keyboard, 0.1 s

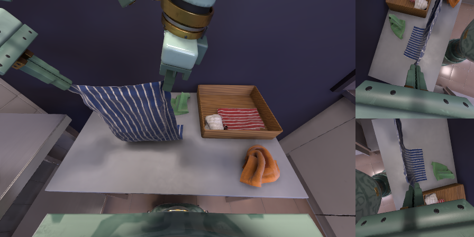R -23 170 234, -25 95 17, 3 -16 99, 2. L -270 169 238, 34 92 19, 7 18 -98, 1. Base. Head 0 52. Camera 1337, 0 79 62, 100 0 0

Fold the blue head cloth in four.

R> f9 s7 k1 z4 L> f8 s8 k2 x1
